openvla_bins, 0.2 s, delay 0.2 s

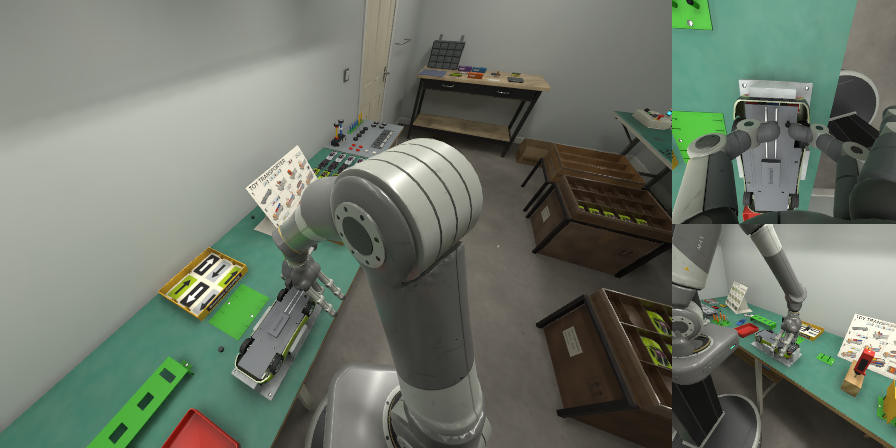R -107 224 759, 0 69 73, 90 32 -30, 9, tips 0 -17 158, 30 124 157, 0 15 160, -30 125 157. Base. Camera 812, 0 -70 -71

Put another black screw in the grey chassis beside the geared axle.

115 99 159 126 134 131 16 128 128 128 128 128 128 128 128 128 128 128 128 128 128 128
